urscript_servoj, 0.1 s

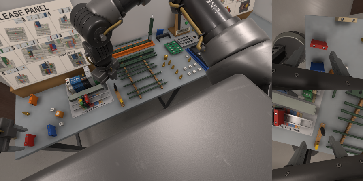R joints 105 6 -109 113 -69 6 -13, 434 -53 918, 2 0 -100, 48 -88 1, 59. L joints 105 59 -125 132 -69 -8 60, 370 373 864, 0 0 -100, 99 -17 0, 65. Torso joints 711. Base. Camera 109 -28 1389, 43 -21 -88, -44 -90 0
servoj([1.8326, 0.1126, -1.9055, 1.9738, -1.1980, 0.1089, -0.2343]) # right
rq_move(119) # right
servoj([1.8404, 1.0236, -2.1765, 2.2994, -1.2008, -0.1386, 1.0390]) # left
rq_move(104) # left
set_torso([0.711])
set_base([0.000, 0.000, 0.0000])

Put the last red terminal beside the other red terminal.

servoj([1.8647, 0.2123, -1.9238, 2.0634, -1.1863, 0.1158, 0.0456]) # right
servoj([1.8391, 1.0212, -2.1760, 2.2977, -1.1998, -0.1401, 1.0404]) # left
set_base([0.000, 0.000, 0.0001])
